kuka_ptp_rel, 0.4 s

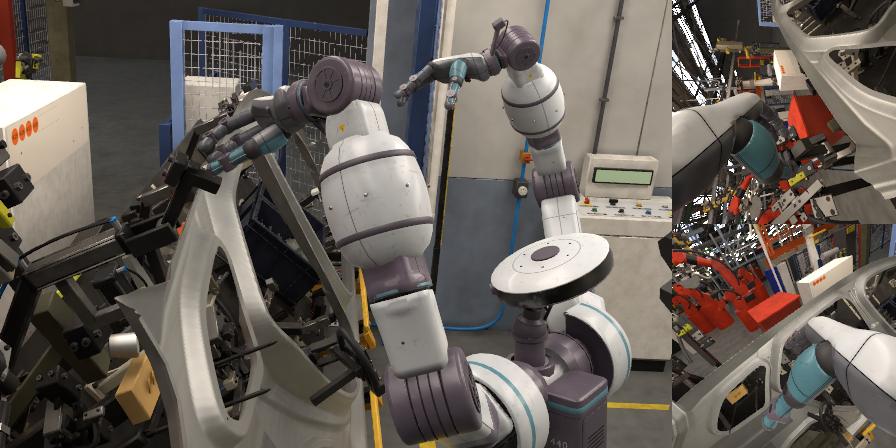R joints 144 39 -56 86 -70 91 -89, 422 -58 1905, -2 80 -60, 100 -1 -4, 119, tips 21 -14 152, 30 130 154, 6 130 155. L joints 41 129 25 80 112 -84 -51, 300 628 1899, 48 68 -56, -84 54 -6, 49, tips 23 -25 153, 31 -93 154, 6 -95 154. Torso joints 555. Camera -609 1303 2211, 65 -68 -35, -71 -70 5

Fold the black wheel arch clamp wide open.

R: PTP_REL {A1 -0.04, A2 -0.04, A3 -0.03, A4 0.04, A5 -0.01, A6 -0.04, A7 0.05}
L: PTP_REL {A1 2.28, A2 2.52, A3 0.72, A4 2.44, A5 2.23, A6 -1.85, A7 3.15}
L: GRIP(49.8)
L: SET_index({index_x -0.2, index_y 0.9, index_z 0.2})
L: SET_middle({middle_x -0.3, middle_y 2.0, middle_z 0.2})
